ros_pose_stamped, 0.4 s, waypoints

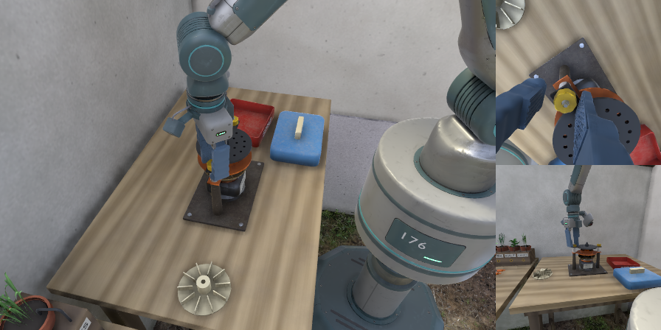R 334 -446 169, -7 -10 -99, -52 -85 12, 38. Base. Camera 711 -124 620, -61 -38 -69, -52 85 0
pose: {position: {x: 0.3336, y: -0.4457, z: 0.1686}, orientation: {x: 0.961, y: -0.270, z: -0.021, w: 0.056}}
gripper: {position: 0.0380}
base: {forward: 0.0000, left: 0.0000, turn_left: 0.000}

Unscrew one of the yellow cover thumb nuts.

pose: {position: {x: 0.3345, y: -0.4449, z: 0.1671}, orientation: {x: 0.962, y: -0.268, z: -0.015, w: 0.057}}
base: {forward: 0.0000, left: 0.0001, turn_left: 0.000}
